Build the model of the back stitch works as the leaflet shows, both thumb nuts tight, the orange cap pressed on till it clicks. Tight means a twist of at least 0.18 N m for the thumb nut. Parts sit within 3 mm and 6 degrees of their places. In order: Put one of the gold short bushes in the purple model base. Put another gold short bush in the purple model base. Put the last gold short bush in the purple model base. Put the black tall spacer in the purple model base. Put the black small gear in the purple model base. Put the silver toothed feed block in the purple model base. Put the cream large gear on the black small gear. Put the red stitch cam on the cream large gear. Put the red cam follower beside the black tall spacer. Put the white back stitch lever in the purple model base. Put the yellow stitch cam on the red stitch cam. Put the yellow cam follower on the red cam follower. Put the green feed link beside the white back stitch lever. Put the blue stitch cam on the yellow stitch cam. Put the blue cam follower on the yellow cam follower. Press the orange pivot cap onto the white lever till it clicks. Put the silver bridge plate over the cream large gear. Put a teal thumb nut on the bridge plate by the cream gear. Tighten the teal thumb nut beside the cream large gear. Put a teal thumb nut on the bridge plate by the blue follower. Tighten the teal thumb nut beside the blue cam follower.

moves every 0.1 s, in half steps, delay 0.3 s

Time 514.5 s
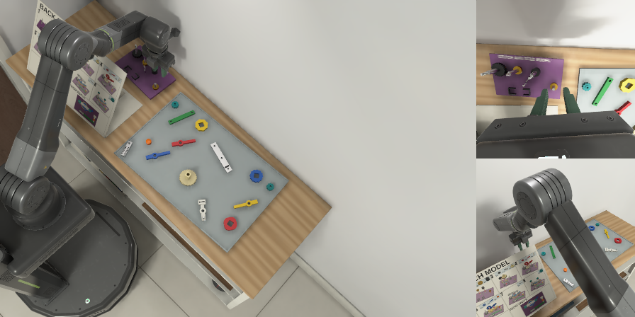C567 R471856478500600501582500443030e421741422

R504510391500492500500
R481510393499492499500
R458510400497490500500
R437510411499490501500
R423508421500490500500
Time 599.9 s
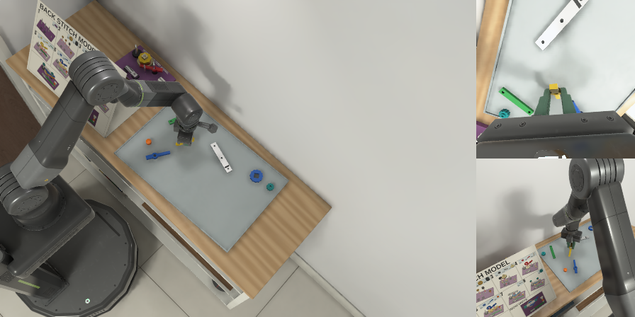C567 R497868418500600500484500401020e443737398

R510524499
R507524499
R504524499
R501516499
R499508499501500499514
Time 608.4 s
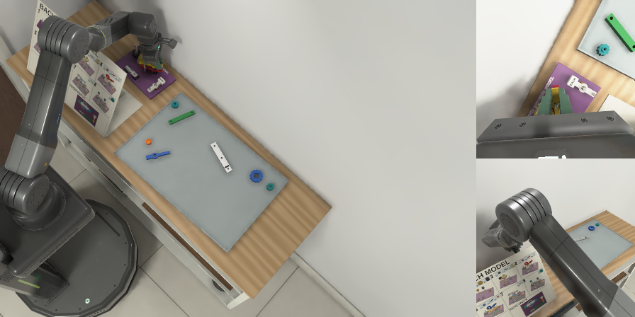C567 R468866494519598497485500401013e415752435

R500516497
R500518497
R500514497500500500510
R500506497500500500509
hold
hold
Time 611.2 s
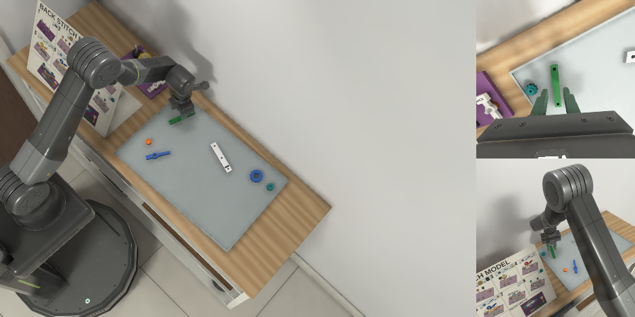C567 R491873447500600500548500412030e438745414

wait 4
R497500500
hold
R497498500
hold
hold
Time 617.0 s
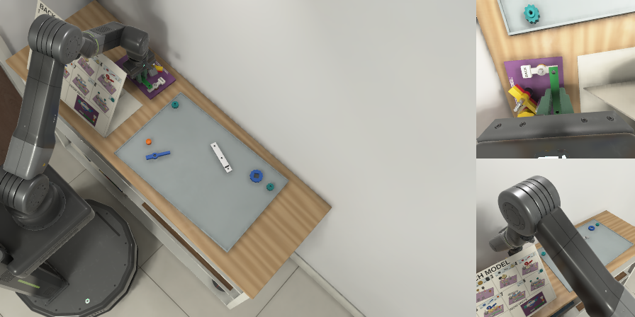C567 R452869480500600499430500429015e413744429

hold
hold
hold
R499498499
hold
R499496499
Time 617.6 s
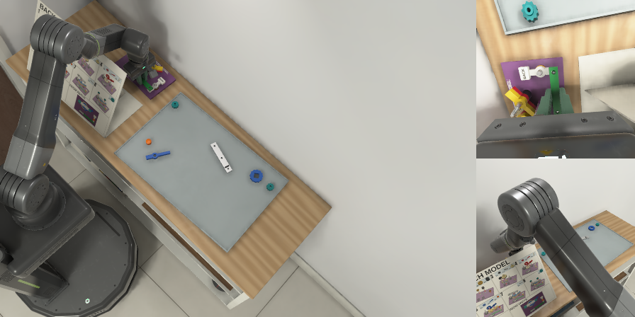C567 R452872480500600499430500429015e414745430

R499496499
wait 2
R500506497
R500512497501500501510
R500510497501500501509
hold
R499498499
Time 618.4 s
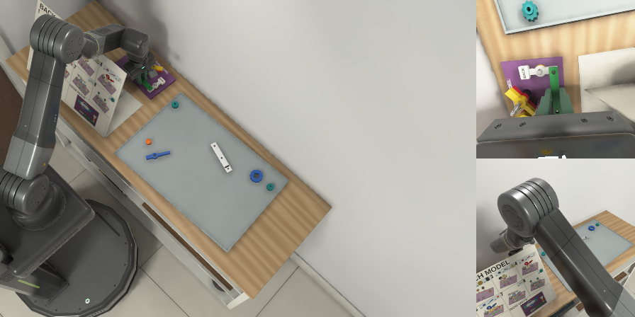C567 R452872480500600500430500429015e414745430

hold
hold
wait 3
R500484497
R505470493501498499500
R525462477501494499500
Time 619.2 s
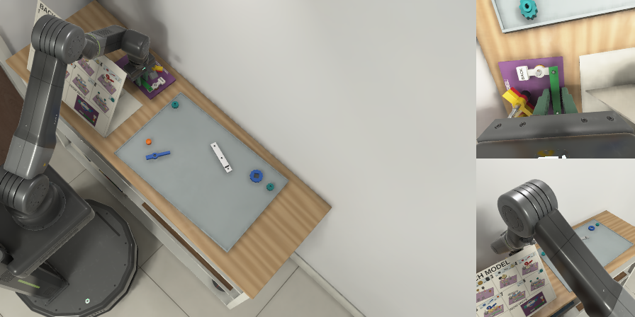C567 R452873480499600500430500429024e414746430

R547462460500492500539
R566472445500488500500
R578488434500486500500
R582498430500486500500
R582502430500486500500
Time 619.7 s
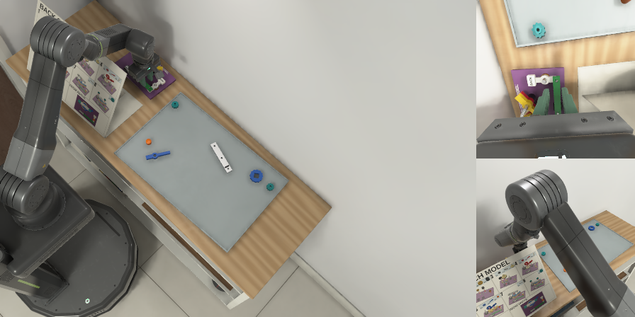C567 R459865475500600501433500426024e416741425

R582502430499486499500
R585502430499486499500
R584502432500486500500
R582502430500486500500
R582502430499486499500
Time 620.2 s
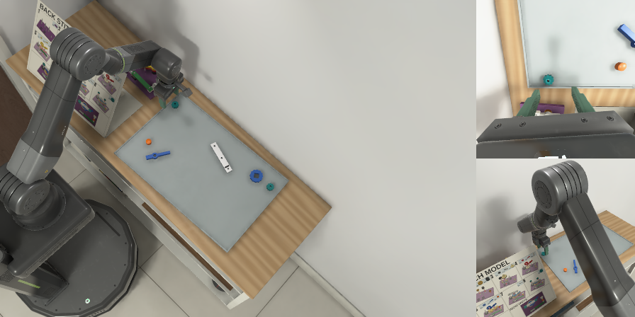C567 R481865456500600500444500417063e429740416

R582502430499488499500
R584502432500488500500
R582502430500486500500
R582502430499486499500
R581502431500486497500
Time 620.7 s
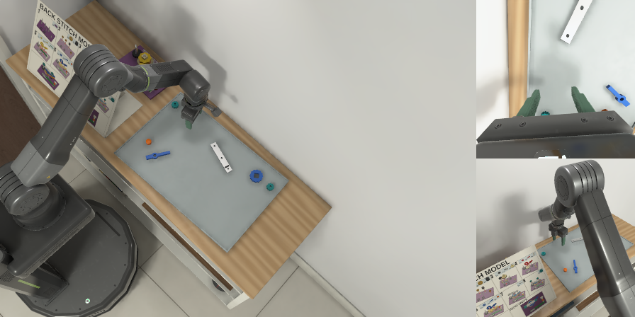C567 R505866437499600500455500411063e443744407

R582502433501486499500
R582502433500486500500
R582502430499486499500
R582502430499486499500
R581502431499486499500
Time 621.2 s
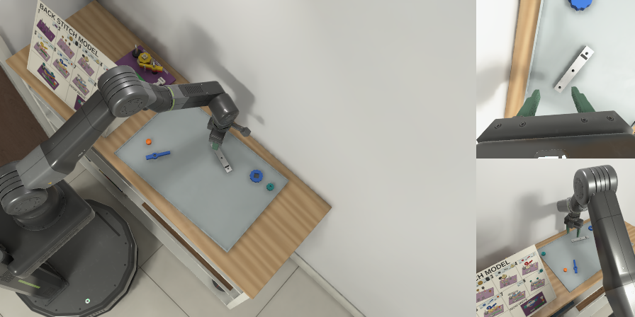C567 R528867418499600501468500405063e457750397

R579502433500488500500
R577504436500488500500
R571510441500488497500
R553518454500490497500
R534522469500494500500
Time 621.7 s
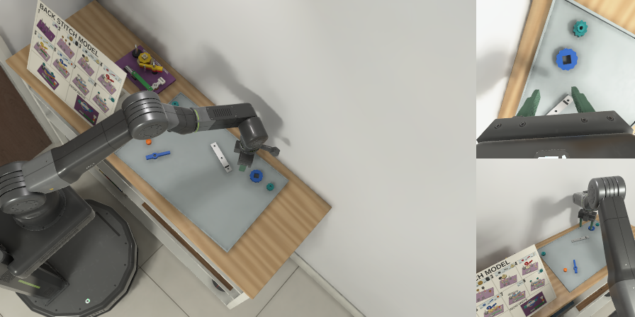C567 R550868399499600500480500402063e470762387

R516520485500496500500
R504512496
hold
hold
R497498500
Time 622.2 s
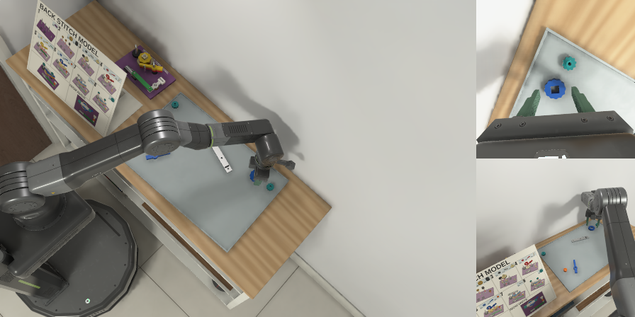C567 R561874390499600500487500401063e478775382

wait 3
R496498501
hold
R496496501
hold
hold
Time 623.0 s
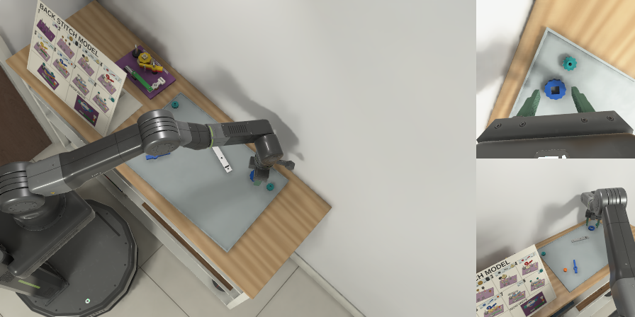C567 R561874390500600500487500401063e478775382

hold
R497508500
R497518500
R497524500
R497522500
hold
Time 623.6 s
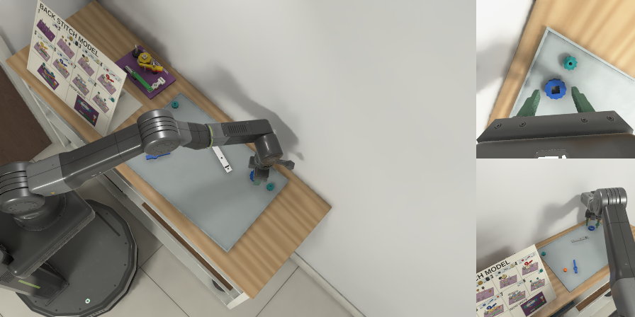C567 R561875391500600500487500401063e478775382

R497502500
hold
R497498500500500500460
R497498500500500500460
R497498500499500499460
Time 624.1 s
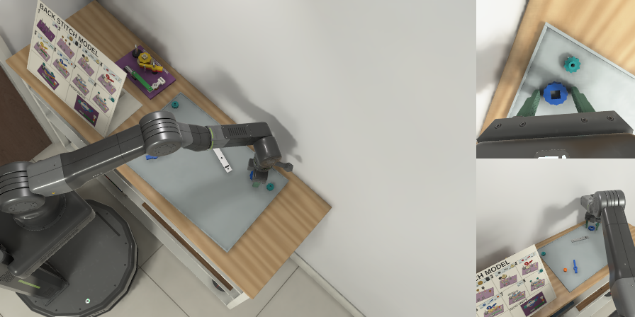C567 R561879391500600500487500401063e479778382

hold
R497496500500500500460
R497496500500500500490
R497498500500500500490
R497498500501500499490
hold
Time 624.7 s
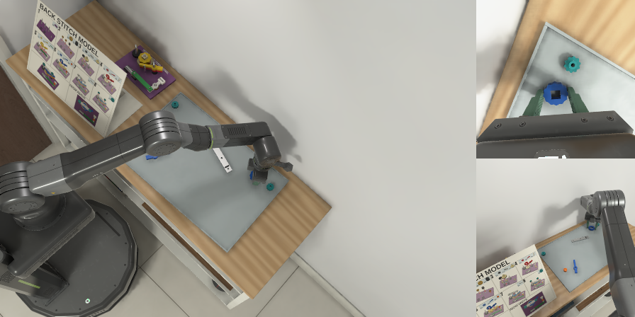C567 R561879391500600500487500401048e479778382

R497496500500500500500
hold
hold
hold
R496484501
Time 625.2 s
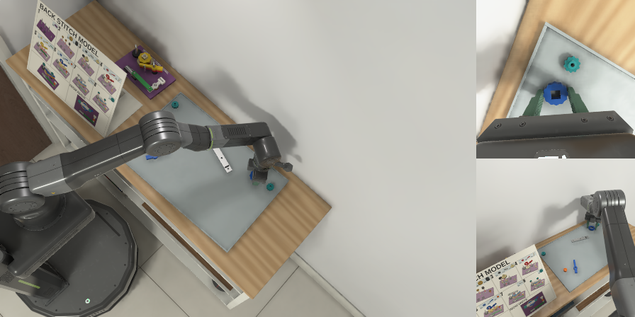C567 R561879391500600500487500401048e479777382

R490470507500498500500
R472460526500492500500
R453458546500486500500
R436464564500484500500
R427474572500484500500
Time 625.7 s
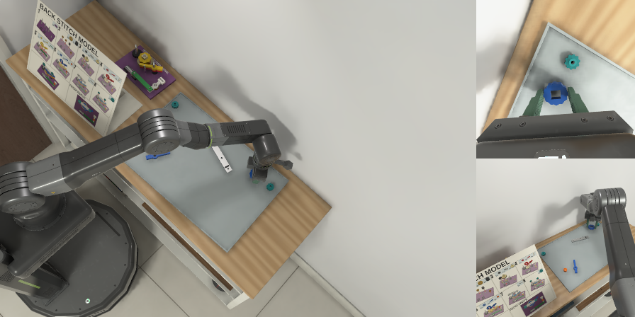C567 R559875392500600500488500401048e478775382

R424480577500482500500
R424482577500482500500
R423484576500482500500
R423484576500484500500
R423482576501484501500
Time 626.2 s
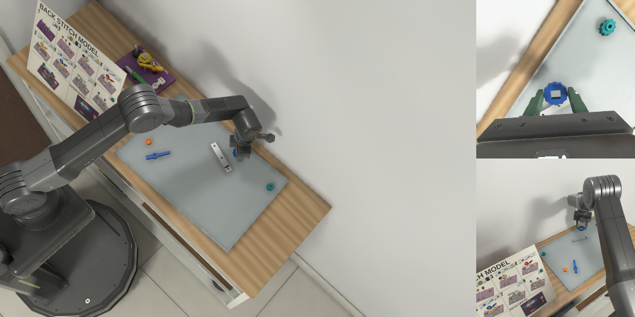C567 R542868410500600500504500400048e467760391

R423484576501482501500
R423484576500482500500
R423484579500482500500
R424484577500482500500
R424482577500482500500
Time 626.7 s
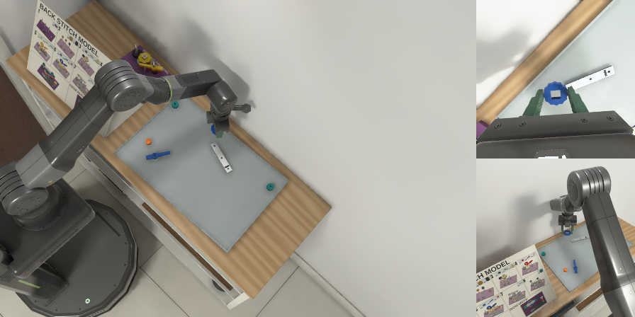C567 R522864431500600500520500402048e454751402

R423482576501482501500
R423484576501482501500
R424484574500484500500
R423484576500484500500
R423484576501482501500
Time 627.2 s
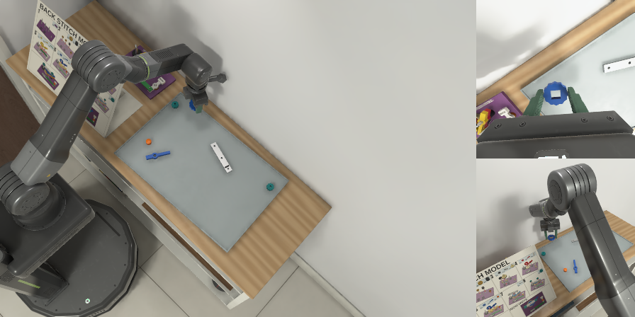C567 R501860453500600500537500407048e441745411

R426484576501482501500
R426484576500482500500
R424484574500482500500
R424484574500482500500
R426486576501482501500
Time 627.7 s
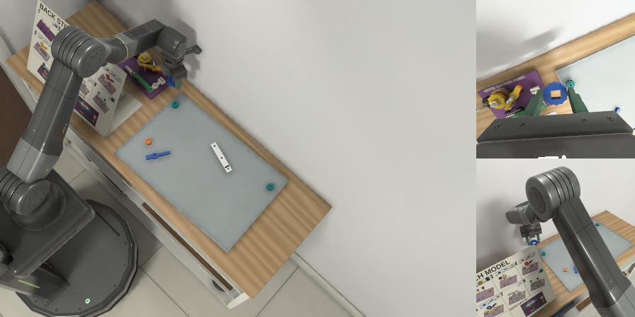C567 R481856474500600500551500414048e428744420

R426490573501484501500
R429494570500484500500
R439512561500484500500
R451530547501486501500
R472536526503492500500
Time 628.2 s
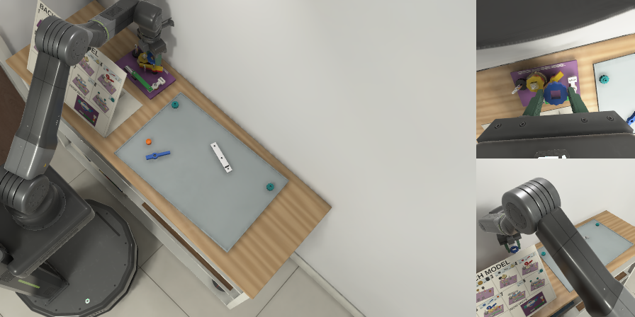C567 R461853495500600500565500424048e416746429

R491530508501496499500
R499516499
hold
hold
hold
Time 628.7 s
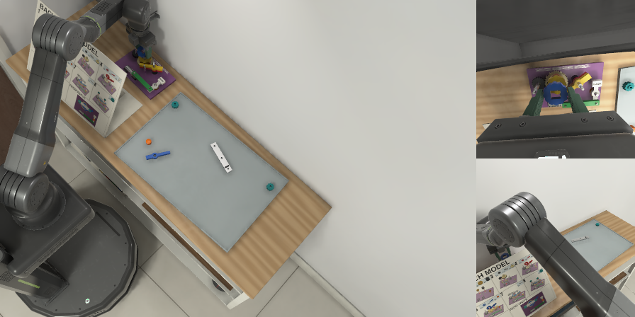C567 R453860504500600500571500430048e411753437

hold
hold
R504498496
hold
R502498496
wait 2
R500498497
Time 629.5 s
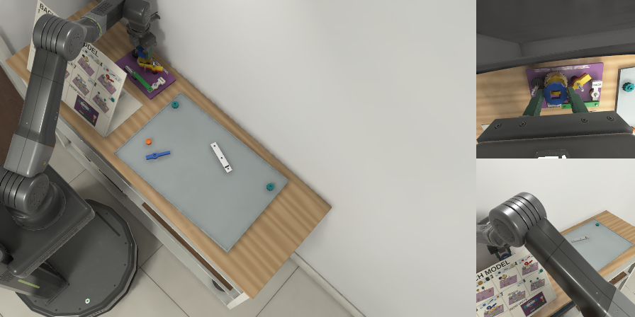C567 R453861504500600500571500430048e412753437

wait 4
R500500497
R500504497
R500512497
R500518497
R500522497
R500520497
R500512497
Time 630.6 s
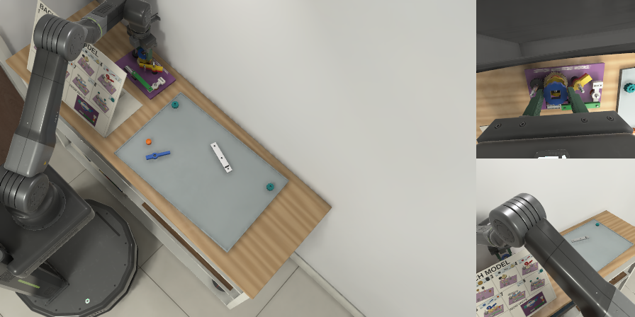C567 R453863504500600500571500430048e412754437

hold
hold
hold
R500504497
R500508497501500501510
R500506497500500500509
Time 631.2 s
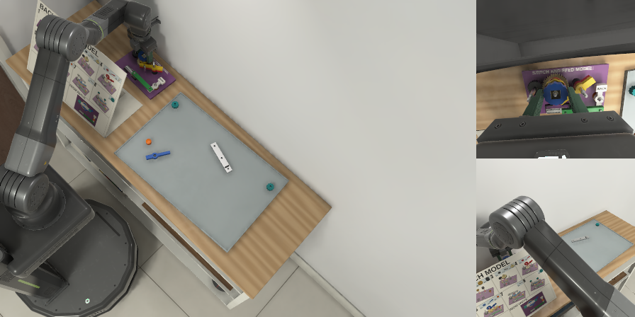C567 R453866504500600500571500430048e412756438

R500500497500500500500
hold
hold
hold
hold
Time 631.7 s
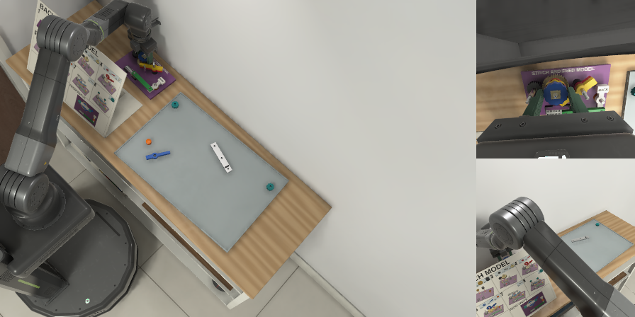C567 R453868504500600500571500430048e413757439

hold
R500486497
R500470497500496500500
R502446493500478500500
R506434483500458500471
R518450454500444500500
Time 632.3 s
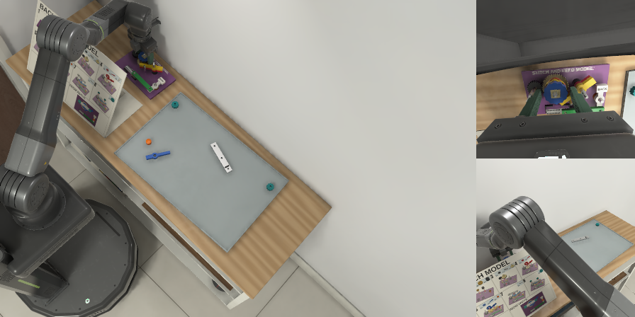C567 R453866504500600500572500430057e413756438

R530478424500436500500
R537498410500432500500
R534508407500432500500
R528514404501432499500
R526514401503430500500
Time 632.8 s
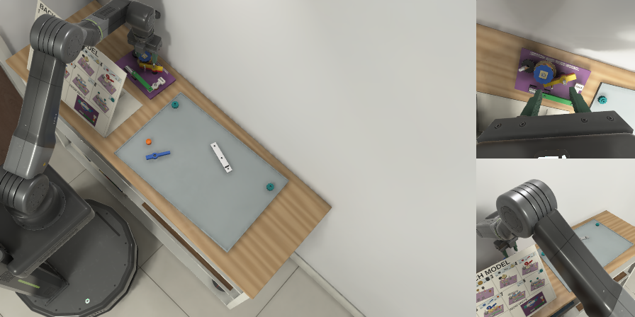C567 R458855492500600500595500470043e413746430

R520512400507430502500
R517512400511430503500
R512514400513432505500
R509514400512432508500
R503512400511430509500
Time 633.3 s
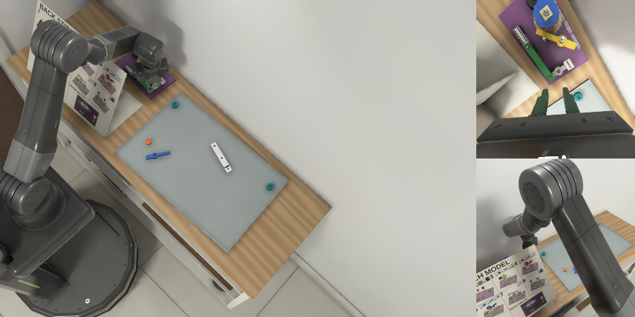C567 R465859466498600504594500534028e419736418

R500512400508430509500
R496514401504430507500
R493514401503430506500
R492514399500430503500
R492514399500430500500
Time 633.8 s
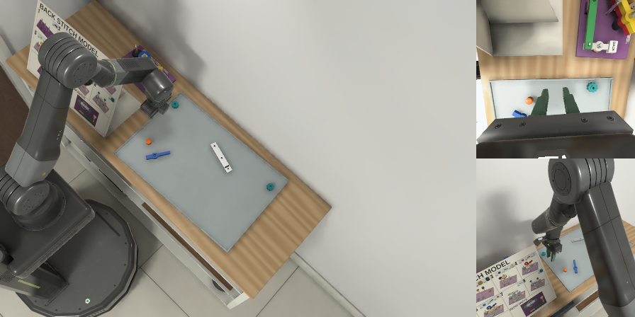C567 R466863439486598510554500584028e427731405

R492516405500432500500
R493520412500436500500
R493526433499450499500
R495528456499466499500
R497522479499482499500
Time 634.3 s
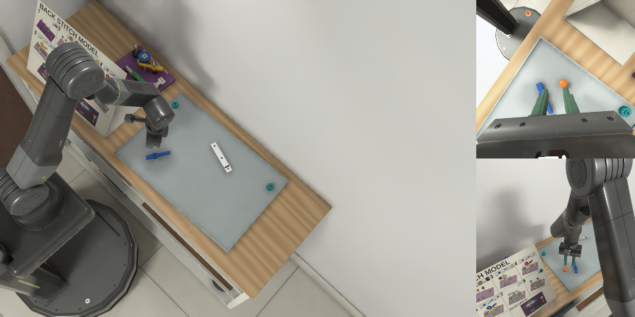C567 R464868413481598499493499600028e432729397

R499514493
R499506499500500500500
hold
hold
hold
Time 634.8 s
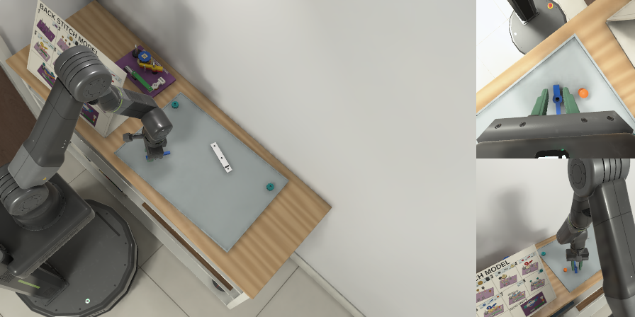C567 R463874405482598495471500596028e436732397

hold
R497498500
R496500501
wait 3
R497508500
R497518500
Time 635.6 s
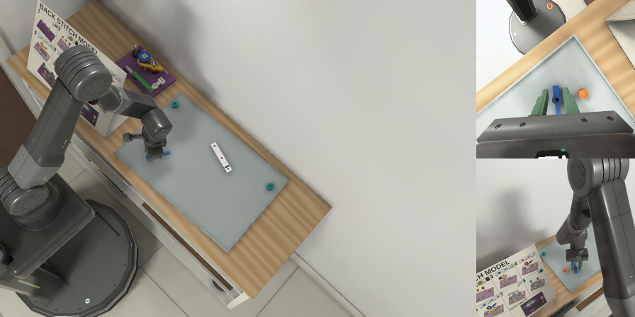C567 R463874405482598495471500596028e436732398

R497522500
R497518500
R497512500
hold
hold
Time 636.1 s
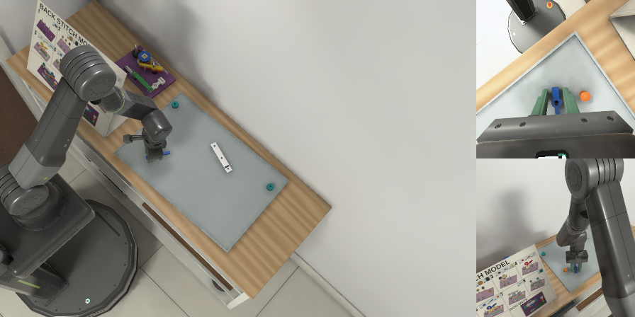C567 R463878405482598495471500596028e438734399

R499498499500500500472
hold
hold
hold
hold
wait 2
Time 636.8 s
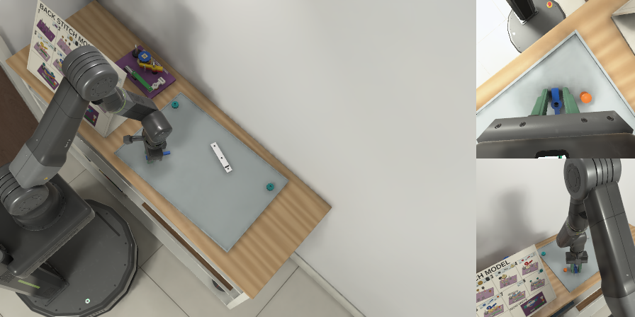C567 R463879405481598495471500596025e439736400

hold
R500486503500506500500
R504472507500516500500
R510462523500538500500
R518462540500560500500
R524468553500568500500
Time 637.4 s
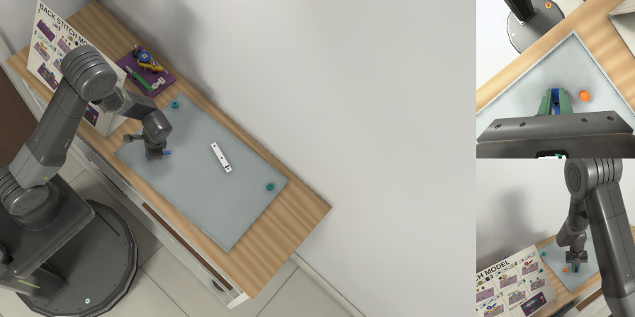C567 R463877406481598495475500597013e438735400

R526476558500570500500
R526482561500570500500
R528484561500570500500
R528486561500570500500
R527488562500570500500
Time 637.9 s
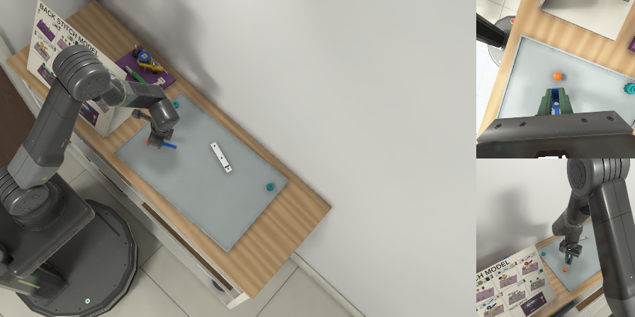C567 R469869418482598506531500595013e435731398

R525488563501570499500
R523486563501572499500
R523484563500572500500
R523486563500570500500
R521486565501570499500
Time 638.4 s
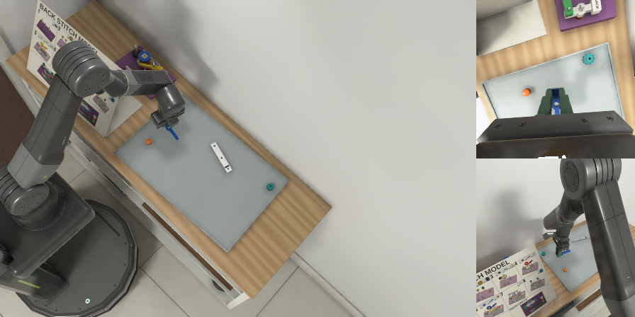C567 R477866436489598516583500555013e434733401

R517486566501570499500
R514486566500572500500
R511486566500572500500
R507484567501570499500
R501484567501570499500
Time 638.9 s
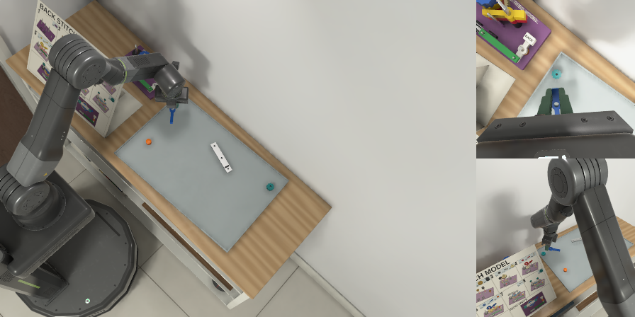C567 R483862454501598519600500492013e431735407

R496484566500572500500
R487484566500572500500
R475484561501570499500
R465486556501570499500
R458486552501572501500
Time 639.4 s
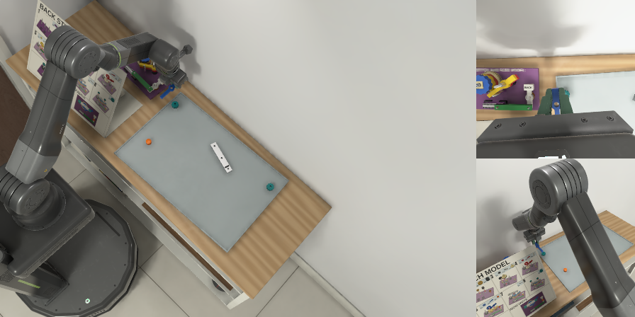C567 R484858472513598513573500432013e426739416

R454490550501572501500
R452496549500570500500
R455500546500566500500
R469510531500546500500
R484518512500524500500
